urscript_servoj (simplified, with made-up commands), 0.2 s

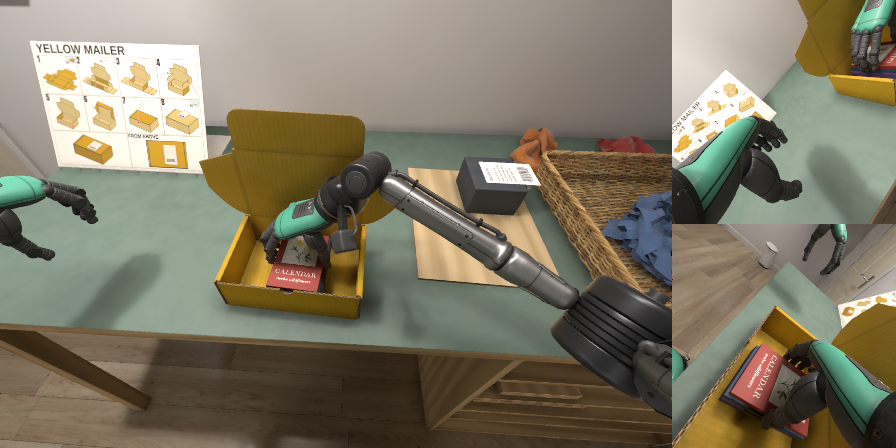R joints 54 21 -58 94 67 -69 -27, 454 67 871, 0 2 -100, 13 99 2, 86, tips 15 -4 125, 21 97 125, 4 97 125, -13 97 122, -28 94 107. L joints -18 60 35 111 85 -64 -25, 439 424 960, 14 -6 -99, -89 44 -15, 60, tips 15 -9 124, 21 -84 125, 4 -84 125, -13 -85 121, -27 -87 109. Torso joints 265. Base. Head 0 41. Camera 128 0 1318, 68 0 -73, 0 -100 0
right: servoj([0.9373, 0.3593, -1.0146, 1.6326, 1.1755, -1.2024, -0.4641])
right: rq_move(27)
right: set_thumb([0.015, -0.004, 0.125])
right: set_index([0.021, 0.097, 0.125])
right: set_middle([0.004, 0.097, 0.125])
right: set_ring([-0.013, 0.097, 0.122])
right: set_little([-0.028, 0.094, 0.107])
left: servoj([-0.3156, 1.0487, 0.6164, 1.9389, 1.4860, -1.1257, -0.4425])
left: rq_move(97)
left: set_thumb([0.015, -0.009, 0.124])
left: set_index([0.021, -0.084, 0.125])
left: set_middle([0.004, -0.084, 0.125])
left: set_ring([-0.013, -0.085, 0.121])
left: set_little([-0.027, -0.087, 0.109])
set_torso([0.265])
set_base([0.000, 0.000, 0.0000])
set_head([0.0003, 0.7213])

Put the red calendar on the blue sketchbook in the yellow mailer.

right: servoj([0.9379, 0.3584, -1.0154, 1.6302, 1.1751, -1.2037, -0.4642])
right: rq_move(64)
right: set_thumb([0.015, -0.005, 0.125])
right: set_index([0.021, 0.096, 0.125])
right: set_middle([0.004, 0.096, 0.125])
right: set_ring([-0.013, 0.096, 0.122])
right: set_little([-0.028, 0.093, 0.108])
left: servoj([-0.3150, 1.0494, 0.6156, 1.9381, 1.4862, -1.1254, -0.4425])
left: rq_move(96)
left: set_middle([0.004, -0.085, 0.125])
left: set_little([-0.028, -0.087, 0.109])
